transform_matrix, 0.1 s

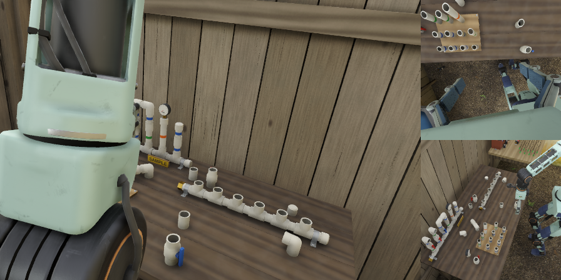R 409 213 311, 0 0 -100, 0 -100 0, 138. Base. Camera -123 -136 564, 92 15 -37, 21 -97 12
matrix: 1.000 0.000 0.002 0.409 0.000 -1.000 0.002 0.213 0.002 -0.002 -1.000 0.311; gripper: 0.138
base: 0.000 0.000 0.000

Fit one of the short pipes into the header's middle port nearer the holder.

matrix: 1.000 0.000 0.000 0.410 0.000 -1.000 0.000 0.213 0.000 0.000 -1.000 0.310
base: 0.024 0.028 -0.053
